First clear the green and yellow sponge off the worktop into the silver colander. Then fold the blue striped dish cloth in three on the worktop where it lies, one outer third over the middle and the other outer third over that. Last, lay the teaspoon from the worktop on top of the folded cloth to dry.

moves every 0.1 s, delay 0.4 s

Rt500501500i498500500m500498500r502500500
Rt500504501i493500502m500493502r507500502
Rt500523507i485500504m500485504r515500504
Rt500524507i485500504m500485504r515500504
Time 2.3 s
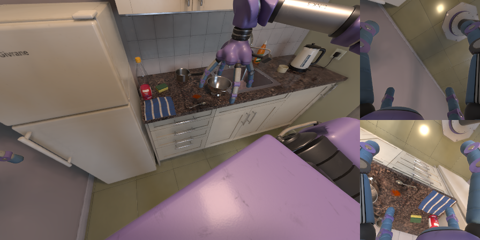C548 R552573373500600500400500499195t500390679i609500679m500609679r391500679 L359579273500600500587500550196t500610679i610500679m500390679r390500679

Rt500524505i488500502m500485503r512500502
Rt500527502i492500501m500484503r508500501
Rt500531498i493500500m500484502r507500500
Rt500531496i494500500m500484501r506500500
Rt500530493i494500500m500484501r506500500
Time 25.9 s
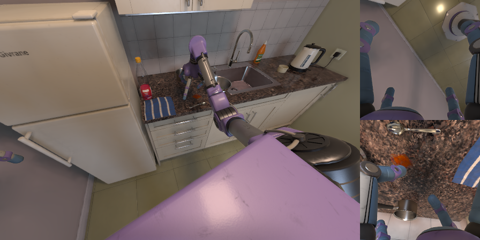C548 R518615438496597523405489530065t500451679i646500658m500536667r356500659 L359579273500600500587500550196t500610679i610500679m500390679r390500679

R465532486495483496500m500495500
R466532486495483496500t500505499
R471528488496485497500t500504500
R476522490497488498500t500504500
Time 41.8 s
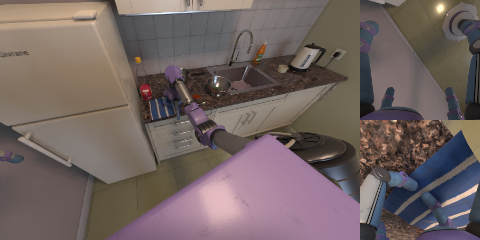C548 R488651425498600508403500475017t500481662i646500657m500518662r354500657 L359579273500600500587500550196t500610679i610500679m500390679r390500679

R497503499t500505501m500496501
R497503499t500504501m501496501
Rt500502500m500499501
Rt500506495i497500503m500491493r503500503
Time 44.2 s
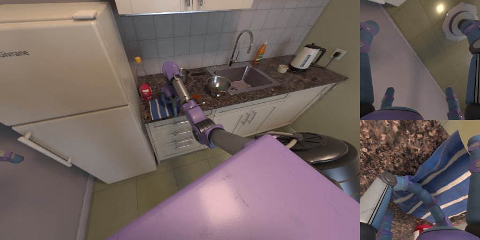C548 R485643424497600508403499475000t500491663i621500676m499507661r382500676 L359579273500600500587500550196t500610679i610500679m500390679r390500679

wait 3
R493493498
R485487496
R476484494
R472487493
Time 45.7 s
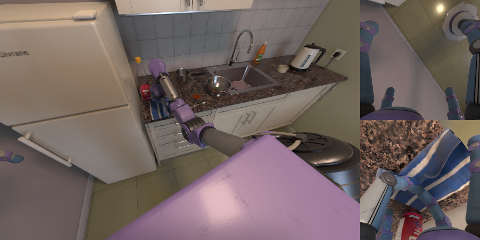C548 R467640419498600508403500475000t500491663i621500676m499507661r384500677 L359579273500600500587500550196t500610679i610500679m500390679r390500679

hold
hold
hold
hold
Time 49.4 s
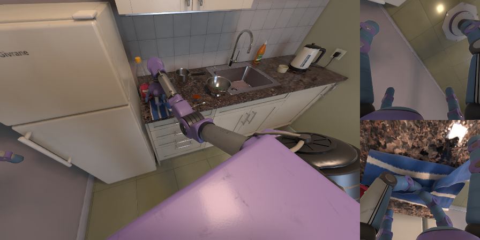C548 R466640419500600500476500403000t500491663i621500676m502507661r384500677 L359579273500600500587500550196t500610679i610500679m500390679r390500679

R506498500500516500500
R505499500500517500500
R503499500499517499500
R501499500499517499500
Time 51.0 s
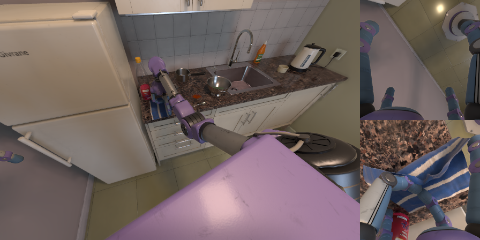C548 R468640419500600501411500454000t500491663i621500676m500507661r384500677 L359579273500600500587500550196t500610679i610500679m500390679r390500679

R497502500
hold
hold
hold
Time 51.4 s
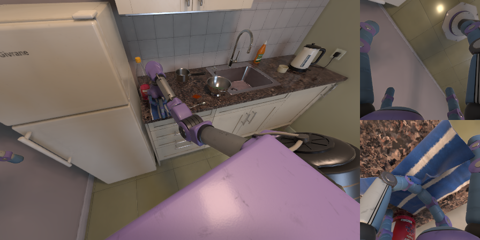C548 R463644418500600503404500472000t500491663i621500676m499507661r384500677 L359579273500600500587500550196t500610679i610500679m500390679r390500679

hold
R503498500499497500500
R506495501499493500500
R510492501499490500500
R512492501498487500500
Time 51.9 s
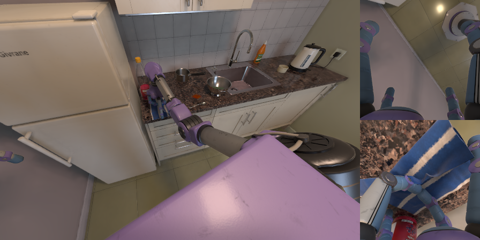C548 R462645418499600504403500474000t500491663i621500676m499507661r384500677 L359579273500600500587500550196t500610679i610500679m500390679r390500679

R511493501498485499500
R508494501498484499500
R504496500499483499500
R502499500500482500500
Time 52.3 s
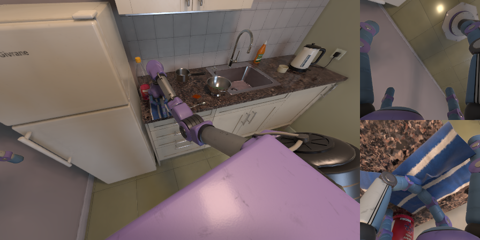C548 R465642418499600502407500463000t500491663i621500676m500507661r384500677 L359579273500600500587500550196t500610679i610500679m500390679r390500679

R500500500500482500500
R499501500500483500500
R495504499500486500500
R491508497500488500500
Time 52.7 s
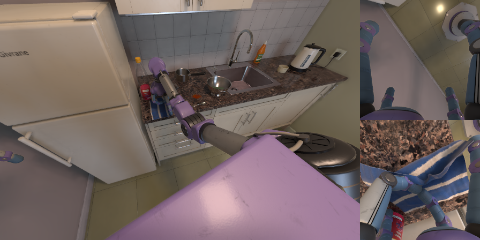C548 R468640418500600500419500441000t500491663i621500676m500507661r384500677 L359579273500600500587500550196t500610679i610500679m500390679r390500679

R490508497500491500500
R491507497500493500500
R495504498
hold
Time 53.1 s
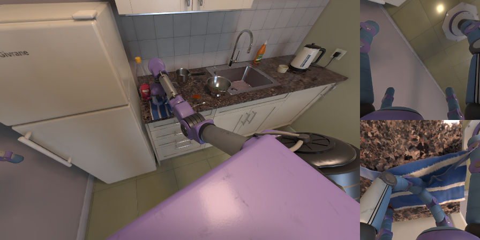C548 R467641418500600500435500424000t500491663i621500676m501507661r384500677 L359579273500600500587500550196t500610679i610500679m500390679r390500679

hold
hold
hold
hold
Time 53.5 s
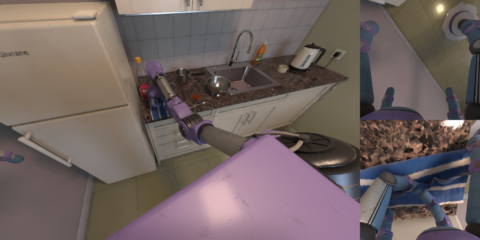C548 R464644417500600500442500419000t500491663i621500676m501507661r384500677 L359579273500600500587500550196t500610679i610500679m500390679r390500679

hold
hold
hold
hold
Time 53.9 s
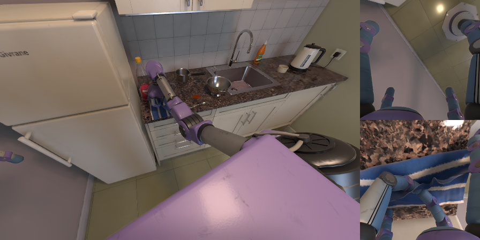C548 R464644417500600500442500419000t500491663i621500676m501507661r384500677 L359579273500600500587500550196t500610679i610500679m500390679r390500679

hold
Rm499493499r504500501
Rm499511508
Rm499512508r504500501
Rm500512507r503500501
Rm500513507
Rm500512506
Rm500510505
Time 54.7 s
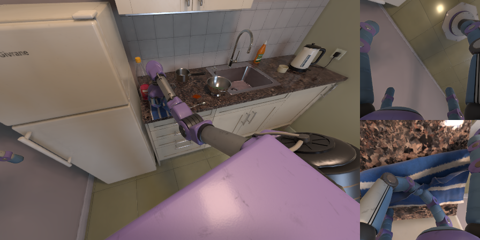C548 R464644417500600500442500419000t500497659i621500676m500511666r387500678 L359579273500600500587500550196t500610679i610500679m500390679r390500679

Rm500507504
hold
hold
R494501496
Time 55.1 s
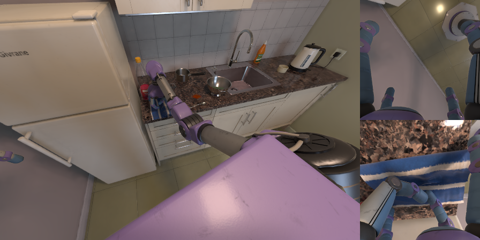C548 R464644417500600500442500419001t500507650i621500676m500528675r390500679 L359579273500600500587500550196t500610679i610500679m500390679r390500679

R487501491
R484496485500501500500
R484489482500503500500
R487485482500504500500
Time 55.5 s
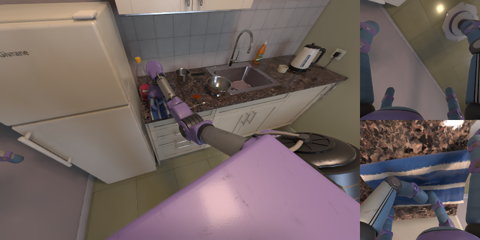C548 R464644417500600500442500419008t500507649i621500676m500534679r390500679 L359579273500600500587500550196t500610679i610500679m500390679r390500679

R491484485500504499500
R496490491500503499500
hold
hold
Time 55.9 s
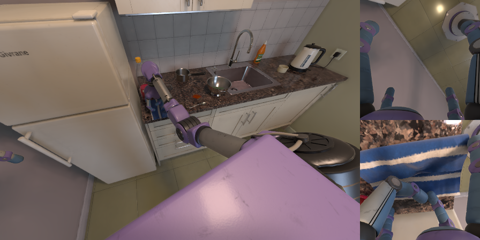C548 R458642411500600500440500420008t500507649i621500676m500534679r390500679 L359579273500600500587500550196t500610679i610500679m500390679r390500679

hold
hold
R501500499500503500500t500485507i521500486m500497489r471500485
R501500497500507500500t500466513m500498484r465500480
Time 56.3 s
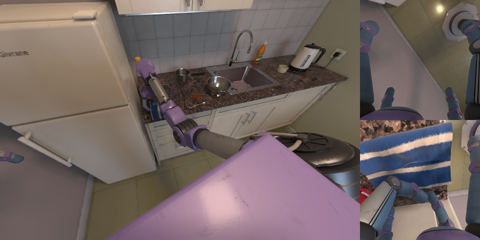C548 R456637407500600501436501423008t500507649i621500676m500534679r390500679 L359579273500600500587500550196t500610679i610500679m500390679r390500679

R502500494500511500500
R503501492499514501500t500479505i509500493r489500490
R503501493499516501500t500490502i506500494r495500496
R503502495499516500500i504500496r495500496
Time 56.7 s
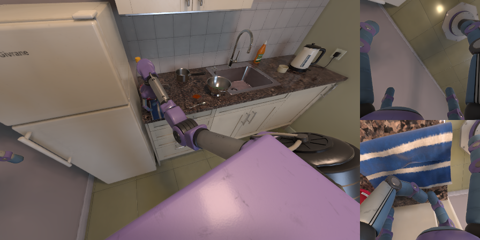C548 R456637407500600500436500423008t500506650i621500675m500534678r389500679 L359579273500600500587500550196t500610679i610500679m500390679r390500679

R501501497500517500500i504500496
R500501499500517500500r499500498
R500500500500517500500r499500499
R499500500499517500500r497500497
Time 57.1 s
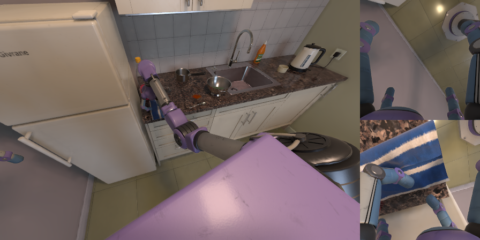C548 R457638404499600500421499438043t500470662i643500660m500532663r358500661 L359579273500600500587500550196t500610679i610500679m500390679r390500679

R499500500499517500500
R499501502500517500500
R494506507503516500500
R488511513505514500500
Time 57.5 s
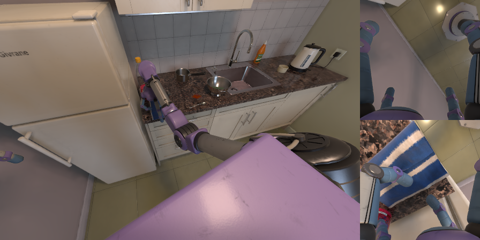C548 R457638403499600500408499460045t500468663i643500661m500532663r357500661 L359579273500600500587500550196t500610679i610500679m500390679r390500679

R486512516506511500500
R488510514506509501500i505500496
R493506508
R498502503502501500500i503500497
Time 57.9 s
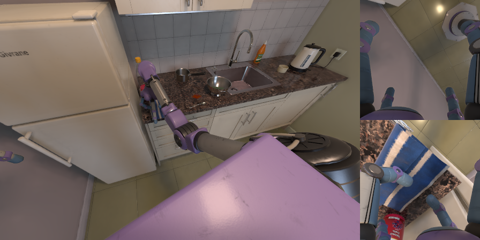C548 R456639405499600501401499485045t500468663i643500661m500532663r357500660 L359579273500600500587500550196t500610679i610500679m500390679r390500679

hold
hold
R500507499
R499514499
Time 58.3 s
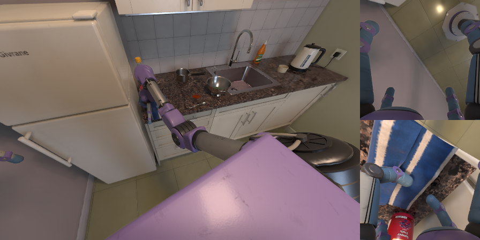C548 R451643410500600508400500498045t500468663i646500658m500532663r357500660 L359579273500600500587500550196t500610679i610500679m500390679r390500679

R500517500
R500515500
R500509500
R500503500
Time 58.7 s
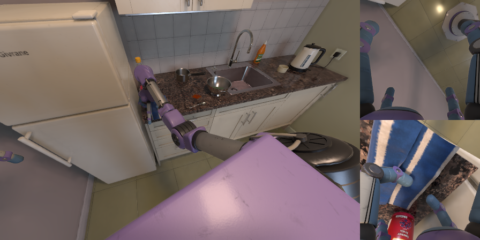C548 R451644410500600509400500499045t500468663i646500657m500532663r356500660 L359579273500600500587500550196t500610679i610500679m500390679r390500679

hold
hold
hold
R500501500
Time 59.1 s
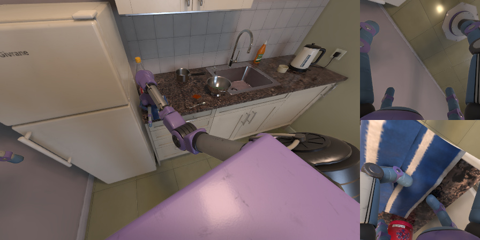C548 R451650410500600508400500498045t500468663i646500657m500532663r356500660 L359579273500600500587500550196t500610679i610500679m500390679r390500679

R500502500
R500503500
R500503500
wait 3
Rt500503501m500496501r498500498
hold
Rt500505501m500495501
Rt500504500m500495500r497500497
Rt500504500m500495500
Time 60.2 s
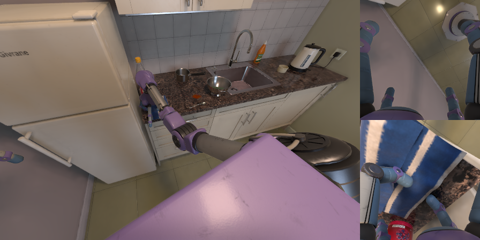C548 R451651410500600509400500498044t500468662i646500657m500532662r356500660 L359579273500600500587500550196t500610679i610500679m500390679r390500679

R501503500t500504501m500495500
Rt500503501m500496501
Rt500503501m500496501
R500503499t500503501m500496501
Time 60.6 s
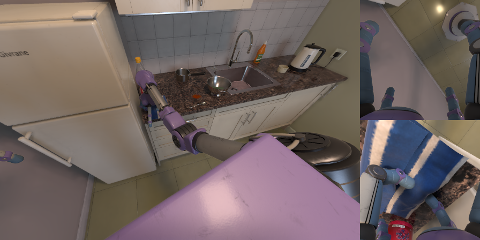C548 R451651410500600509400500498032t500474662i646500657m500526663r358500661 L359579273500600500587500550196t500610679i610500679m500390679r390500679

Rt500504501m500496500
Rt500504501m500496500
R501503500t500503501m500496501
Rt500503501m500496501
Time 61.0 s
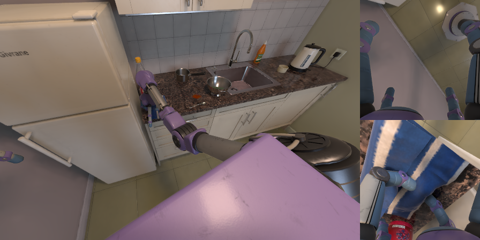C548 R451651410500600509400500498021t500479662i646500657m500520662r358500661 L359579273500600500587500550196t500610679i610500679m500390679r390500679

Rt500503502m500496501
Rt500503502m500496501
Rt500503501m500496501
Rt500504501m500496501
